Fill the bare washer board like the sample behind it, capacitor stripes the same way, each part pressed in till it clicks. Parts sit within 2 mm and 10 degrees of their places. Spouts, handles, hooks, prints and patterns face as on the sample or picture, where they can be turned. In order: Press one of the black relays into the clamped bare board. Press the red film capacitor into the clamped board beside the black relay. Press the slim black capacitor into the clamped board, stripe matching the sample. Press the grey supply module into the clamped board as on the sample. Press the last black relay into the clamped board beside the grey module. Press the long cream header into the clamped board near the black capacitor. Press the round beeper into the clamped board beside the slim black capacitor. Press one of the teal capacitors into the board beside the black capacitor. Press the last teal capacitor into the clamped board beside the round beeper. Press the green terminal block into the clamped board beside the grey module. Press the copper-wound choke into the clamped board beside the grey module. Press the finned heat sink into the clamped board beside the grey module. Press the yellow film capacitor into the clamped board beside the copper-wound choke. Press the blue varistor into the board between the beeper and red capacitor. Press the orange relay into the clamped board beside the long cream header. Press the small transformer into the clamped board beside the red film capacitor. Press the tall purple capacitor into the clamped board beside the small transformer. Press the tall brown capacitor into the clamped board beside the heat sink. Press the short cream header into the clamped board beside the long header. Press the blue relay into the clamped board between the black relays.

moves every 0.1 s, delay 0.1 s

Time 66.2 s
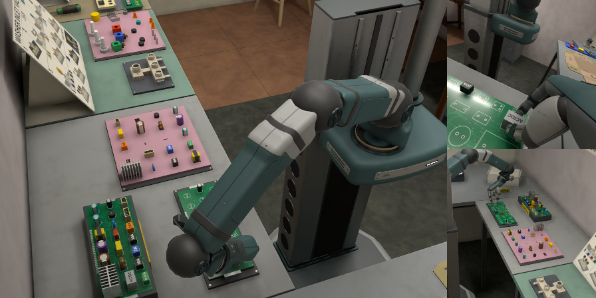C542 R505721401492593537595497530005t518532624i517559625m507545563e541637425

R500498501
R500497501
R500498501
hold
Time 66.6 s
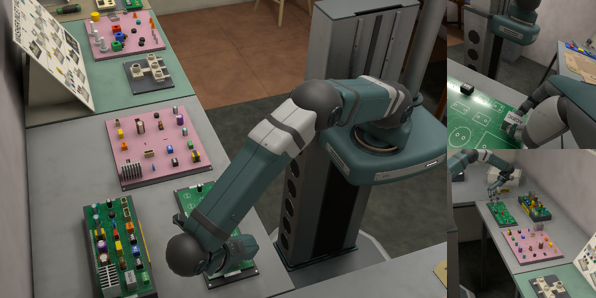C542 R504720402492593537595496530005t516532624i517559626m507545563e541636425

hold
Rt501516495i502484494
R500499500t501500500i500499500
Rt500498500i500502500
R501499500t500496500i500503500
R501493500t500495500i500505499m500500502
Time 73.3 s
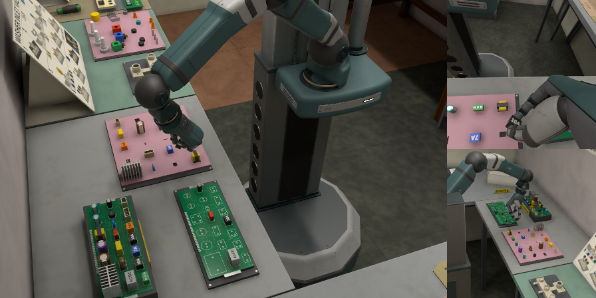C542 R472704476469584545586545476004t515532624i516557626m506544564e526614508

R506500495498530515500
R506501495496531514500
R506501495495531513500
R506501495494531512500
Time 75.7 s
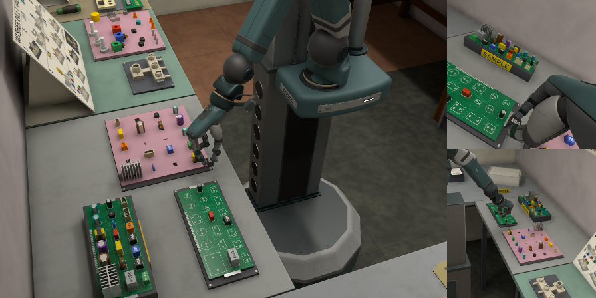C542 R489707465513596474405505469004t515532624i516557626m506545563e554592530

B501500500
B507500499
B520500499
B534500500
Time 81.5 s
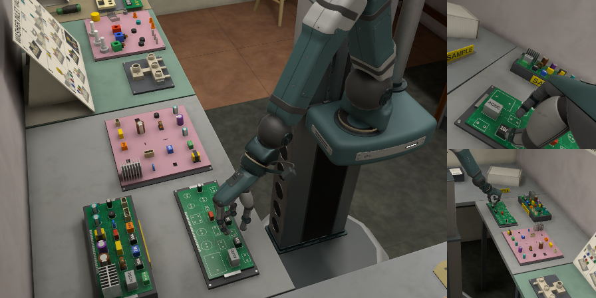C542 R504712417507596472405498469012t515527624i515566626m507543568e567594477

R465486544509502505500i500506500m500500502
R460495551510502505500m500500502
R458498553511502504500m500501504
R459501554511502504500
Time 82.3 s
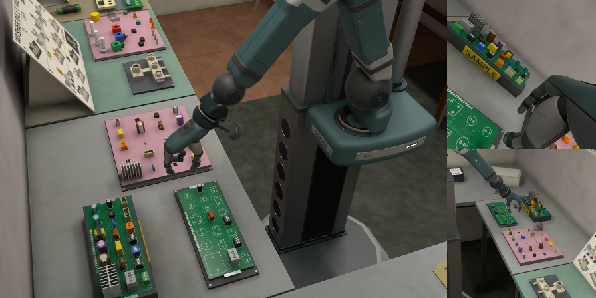C542 R471706458496600499404496472022t515521624i515573626m507544574e563594487

R458504555511499502500
R460505552511498501500
R464504548510498501500
R472503538508498501500
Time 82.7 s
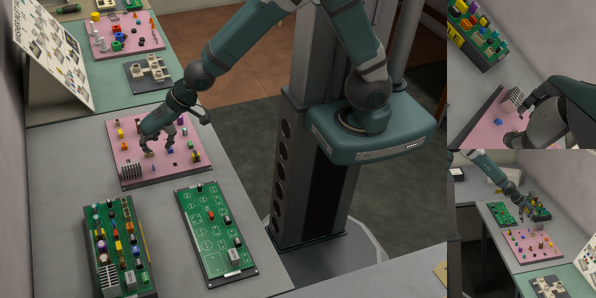C542 R454708480494599515405499469022t515521624i515573626m507544574e552598491

R481503526505498500500
R491502513503499500500
R497501506
hold
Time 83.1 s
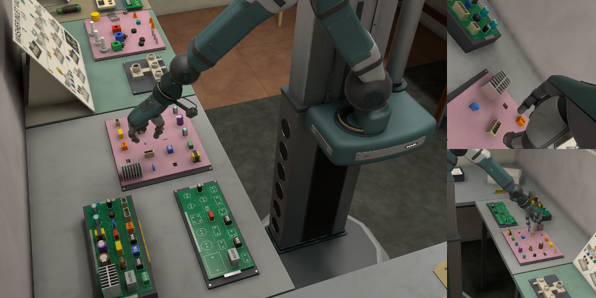C542 R447709489494598521405501467022t515521624i515573626m507544574e545601494

hold
R500507500
R500515501
R500523501500500501500
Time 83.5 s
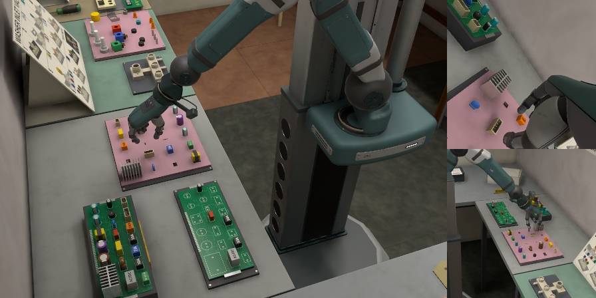C542 R447711489494597521405501468022t515521624i515573626m507544574e545602494

R500527501
R500522500
R500515500t500505500i500494500
R501509500
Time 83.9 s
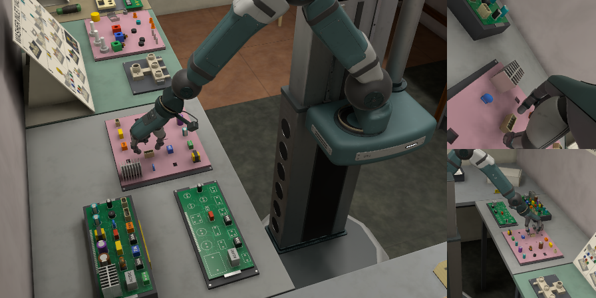C542 R447720490493597521405500468022t515521624i515572626m507544574e539605493

R500504500i500494500
R500501499t500504500i500494500
Ri500494500
R500500500t499500500i500498499
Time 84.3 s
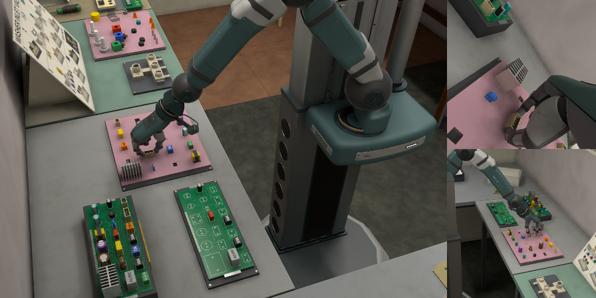C542 R447722489493597521405500468014t515526624i515565626m507544574e538607493

Rt500504499i501494498
Rt501509498i502490497m500500497
Rt501512497i502489497
R500499500m500500497
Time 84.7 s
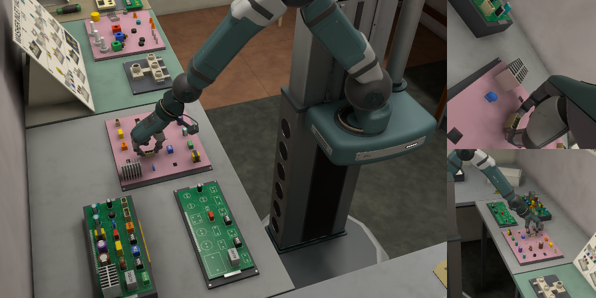C542 R447722489493597521405500468012t515527624i516564625m507544572e538607493

R500490500t501512497i501488497m500500497
R501479499m500500497
R504465495500499500500m500500497
R509458487501496499500
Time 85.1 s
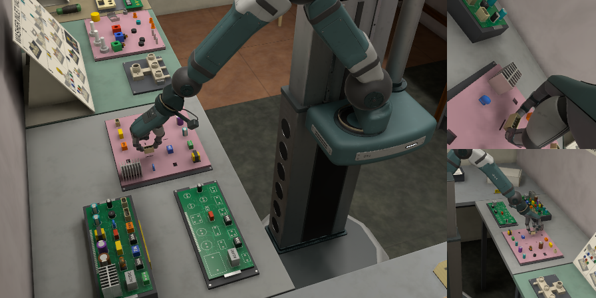C542 R447714489492597521406500467012t515527624i515564626m507544568e543603493

R520467470502491499500m500500497
R530482454502487500500
R534492445503484500500m500500497
R536496443503483499500
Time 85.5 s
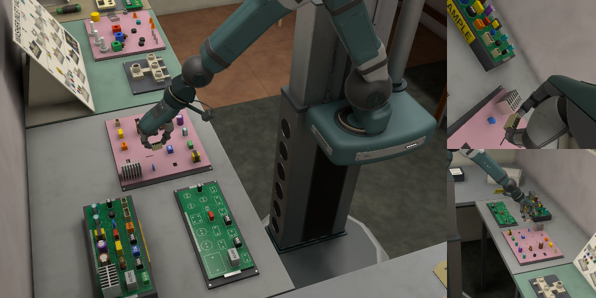C542 R457704475489597523411501454012t515527624i515564626m507544565e553597491

R536499442503483499500
R537500441502482500500m500501499
R537501441502481500500
R537502441502481500500
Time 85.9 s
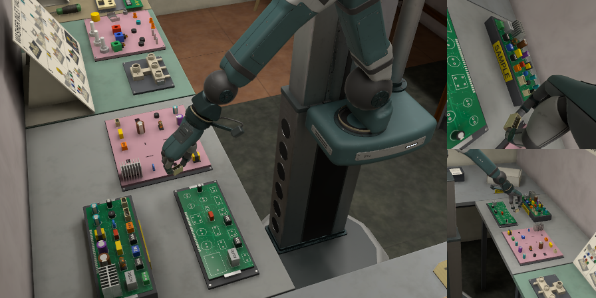C542 R474703448482595524429504430012t515527624i515564626m507545563e563594485

R538503441502481500500
R538503440502481500500
R538503440502480501500
R538504440502480501500
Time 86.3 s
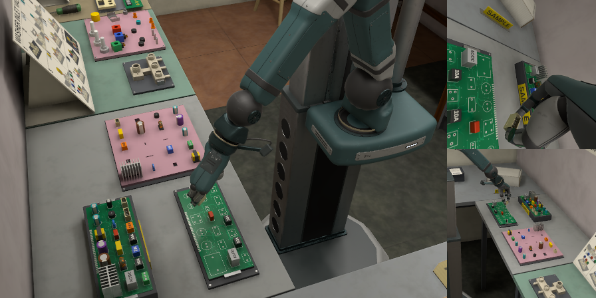C542 R487704428476595522449507414012t515527624i515564626m507545563e566594481

R539504441502481501500
R539504441502481501500
R539503440502481501500
R539503441502482501500
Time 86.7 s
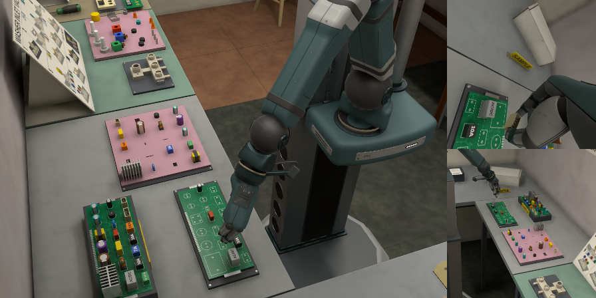C542 R502705404468593518475509404012t515527624i515564626m507545563e568595473

R538504445501483501500
R535504450501485501500
R527502460501489501500
R519502472500492501500
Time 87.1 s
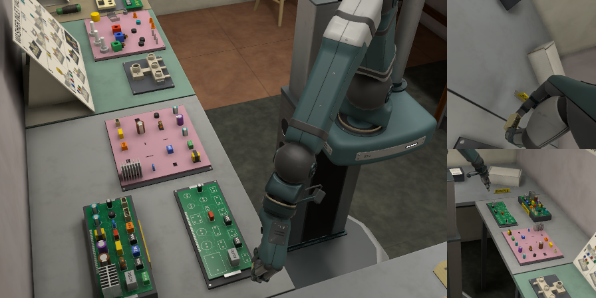C542 R516706382463592512498512401012t515527624i515564626m507545563e569598464

R511501485
hold
hold
hold
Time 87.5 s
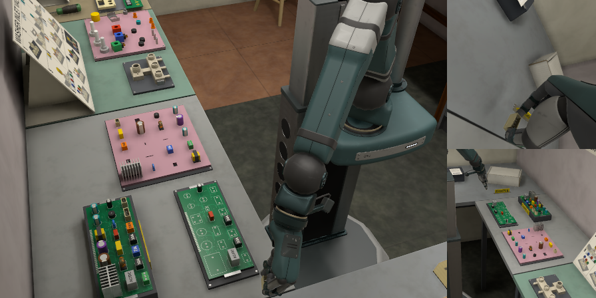C542 R519707377462592510502512401012t515527624i515564626m507545563e570599460

hold
hold
B498500500
B493500500
B486500500
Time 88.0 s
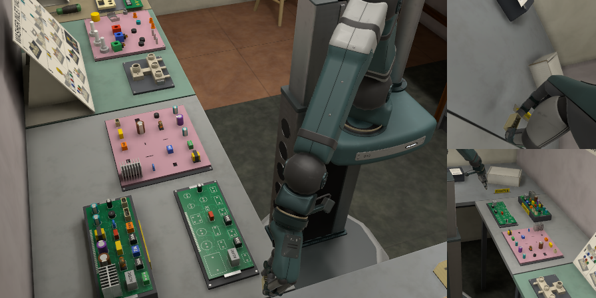C542 R519707377462592510502512401012t515527624i515564626m507545563e569599461

B478500500
B470500500
B463500500
B457500500
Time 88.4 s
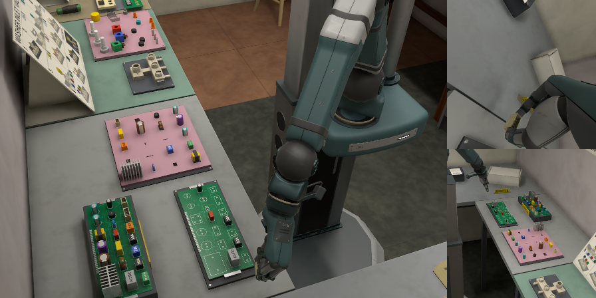C542 R515707389462592510502512401012t515527624i515564626m507545563e565599473

B452500501
B446500501
B441500501
B437500500
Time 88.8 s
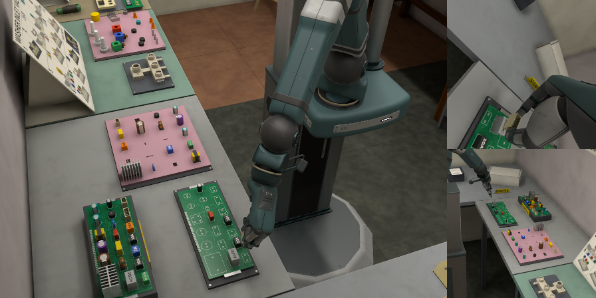C542 R509707408462592510503512401012t515527624i515564626m507545563e560599488

B434500500
B431500500
B429500501
B428500501
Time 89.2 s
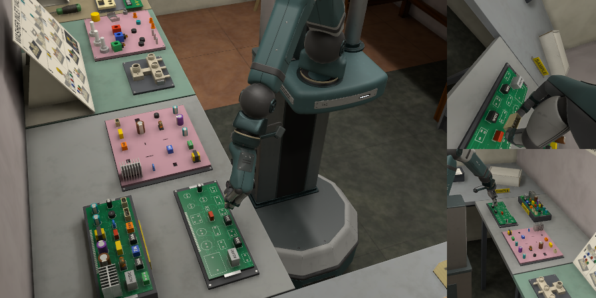C542 R500707435462592510503512401012t515527624i515564626m507545563e551599515

B428500501
B428500500
B429500500
B432500500
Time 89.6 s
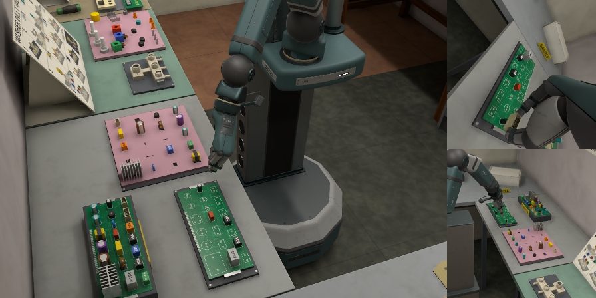C542 R490707465462592510503512401012t515527624i515564626m507545563e541599545

B436500501
B439500501
B444500501
B449500500
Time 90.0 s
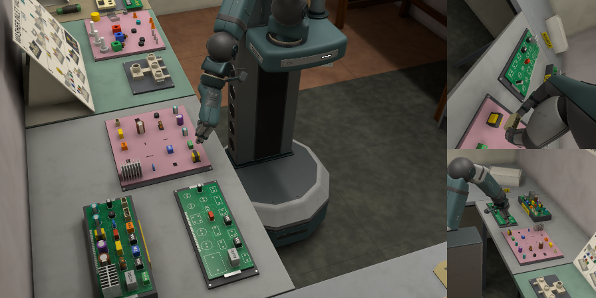C542 R481707491462592510503512401012t515527624i515564626m507545563e532599572

B455500500
B461500500
B468500500
B475500500
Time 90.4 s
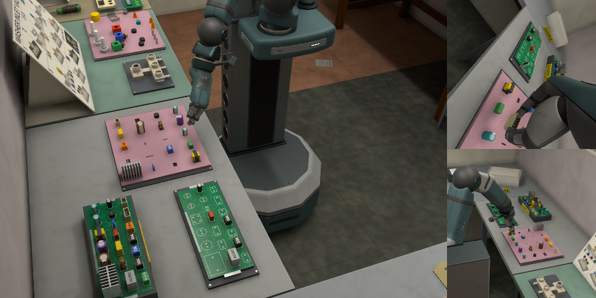C542 R475706509462592510503512401012t515527624i515564626m507545563e526599591

B482500500
B490500500
hold
hold
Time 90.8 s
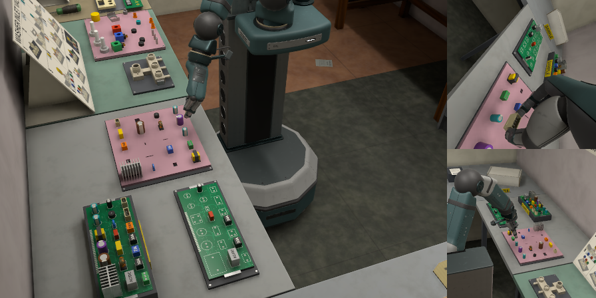C542 R473706515462592510503512401012t515527624i515564626m507545563e523599599

hold
hold
hold
hold
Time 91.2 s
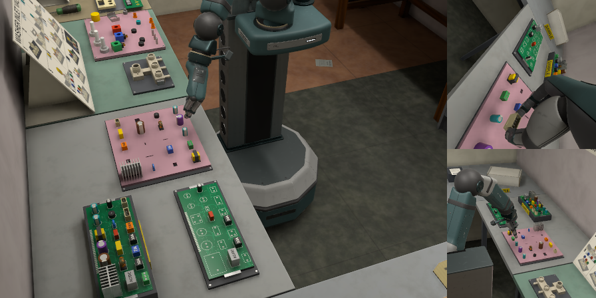C542 R473707515461592510503512401012t515527624i515564626m507545563e523599599

R503500491500498500500
R507500480500497500500
R512501466500495500500
R517500456500493500500
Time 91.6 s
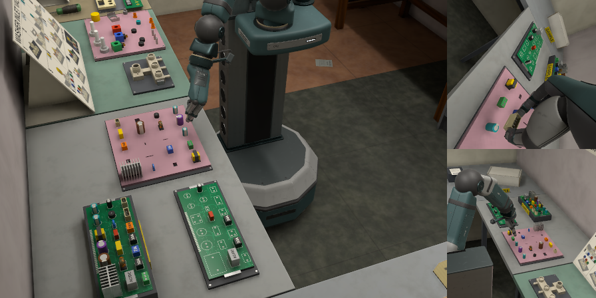C542 R475707509461592509506512401012t515527624i515564626m507545563e523600596

R520500448500492500500
R521500444500492500500
R522500442500493500500
R523500441499493500500
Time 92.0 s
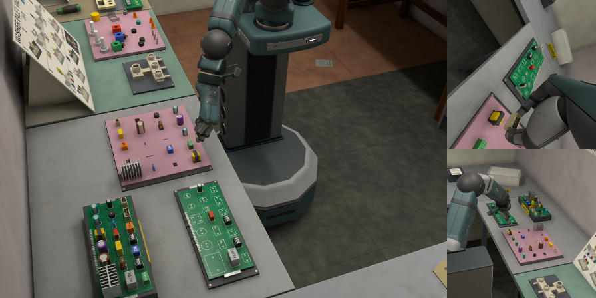C542 R483707486460592505517513402012t515527624i515564626m507545563e523608584

R524500440499493500500
R523500441499494500500
R521500446499494500500
R519500452499495500500
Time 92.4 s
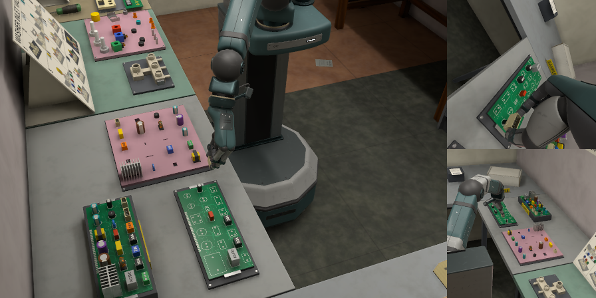C542 R492707461460592501527513404012t515527624i515564626m507545563e524622569

R515500462499496500500
R510500473
R506499486499499500500
hold
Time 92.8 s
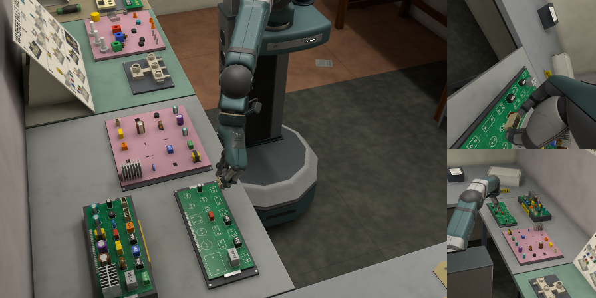C542 R498707446460592499531513406012t515527624i515564626m507545563e525638558

hold
hold
R497508501500499501500
R495516503
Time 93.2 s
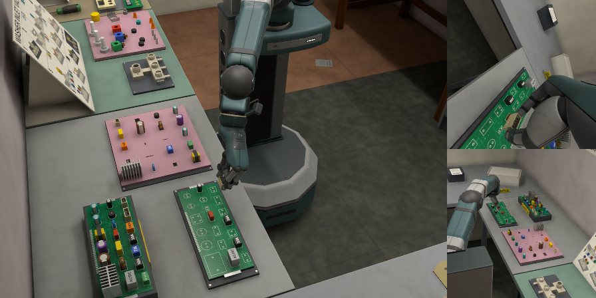C542 R498707446460592498531512406012t515527624i515564626m507545563e526639558

R495525503
R497528501
R499524500
R500515500
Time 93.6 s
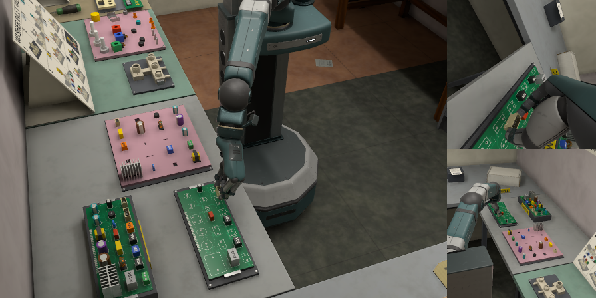C542 R496717447459591499532513406012t515527624i515564626m507545563e525642557

R500507500500500500500
R500504500
R500503500
R500502501
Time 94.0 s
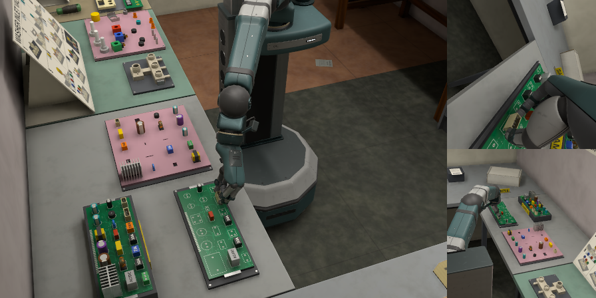C542 R496721447459591499532513406013t515527624i515563626m507545563e524644556

R500501500498499501500
R500501501496499502500
R499501502494499502500
R499501502494499503500
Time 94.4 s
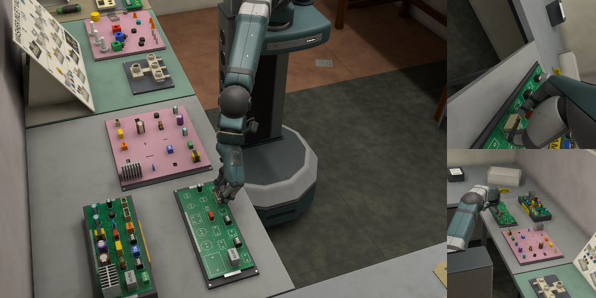C542 R496721447458590495532509406013t515526624i515563625m507545563e525642557

R499501501495499503500
R499501501495499502500
R499502502495499502500
R499503502495499502500
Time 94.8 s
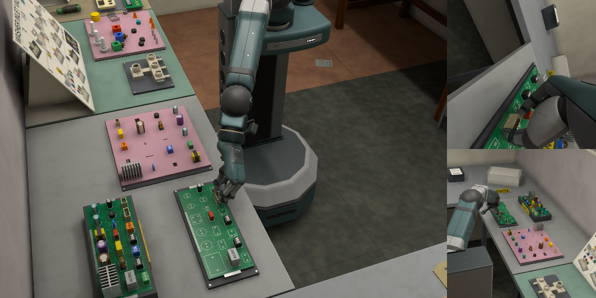C542 R496721447455588486534503406013t515526624i515563625m507545563e525637559

R499502501497500501500
R499502500
R499502500500500500500
hold
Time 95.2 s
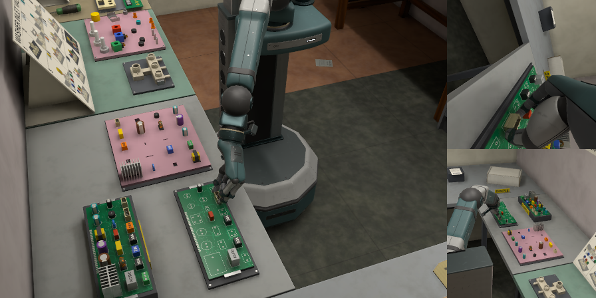C542 R495721447454587483534499406013t515527624i515563626m507545563e525635560

hold
R500506500t501515496i503486495
R500510501t502525492i504477491m500500501
R500513501t503530489i505472488
R500517501t504530489i505472488m499500500
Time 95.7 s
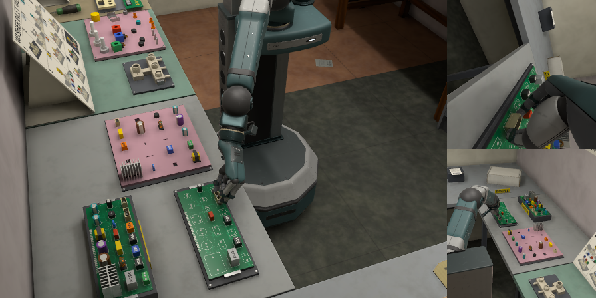C542 R496723448453587482534499406011t514528624i515563625m507545564e525636560

R499514501i506471487
R499512502m500500499
R499504500
R499496499
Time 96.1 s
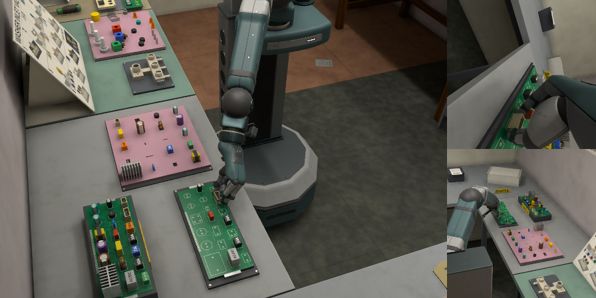C542 R496723448453587482534498406011t513528624i515563625m507545563e525636560

R499494499
hold
hold
hold
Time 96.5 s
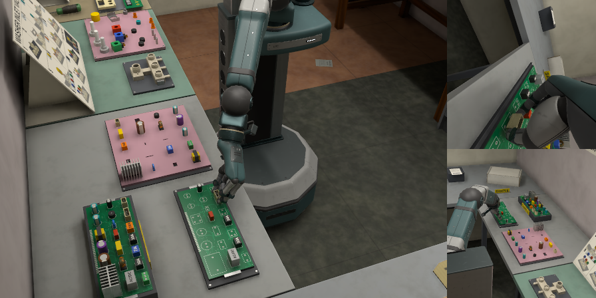C542 R495721447454587483534499406011t514527624i515562625m507545563e525636560

Rt503527490i505474489
R500501500t502519494i503482493
Rt501507498i501494498
Rt500499500i500501500
Rt500497500i500503500
Rt500495500i500504500
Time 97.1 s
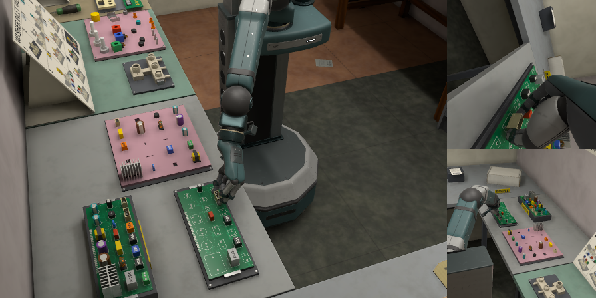C542 R495722447454587483534500406014t514526624i515565625m507545563e525636560

Rt501496500i500505500m500499505
Rt501499500m500499506
Rm500500506
Rm500500506
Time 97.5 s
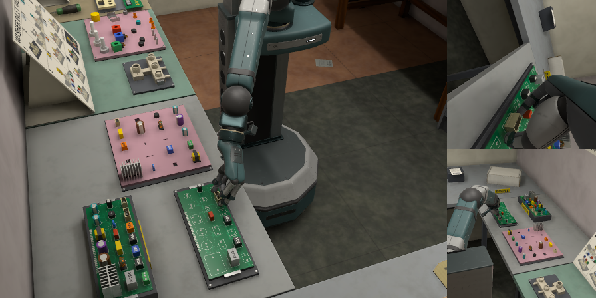C542 R495722447454587483534499406020t515522624i515569625m507544567e525636560

R500497500m500500502
R501494500m499500502
R501491501t500501500m499500502
R501491501500501499500t500504500i500495500m500500503
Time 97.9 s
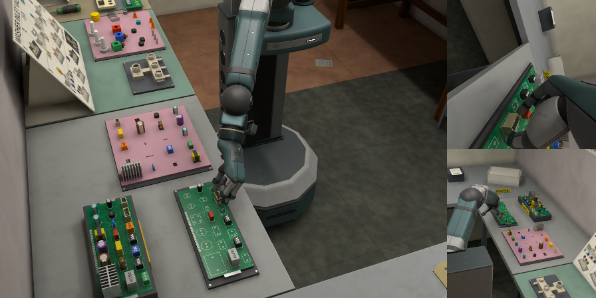C542 R495720447454587483534499406019t515523624i515570625m506544571e525635560

R500493500500505495500
R499497499500510490500t500504500i500495500
R498499498501512488500t500503500i500495500
R498499498501513488500t500503500i500495500
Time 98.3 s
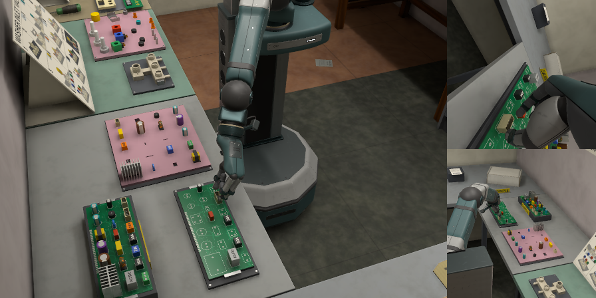C542 R496718448459590486527497404013t515527624i515566625m507544574e525634560

R498499499501513488500t500503500i500495500
R498500500501513488500t500503500i500495500
R497499499500513489500t500504500i501495500
R497499499500513489500i501495500
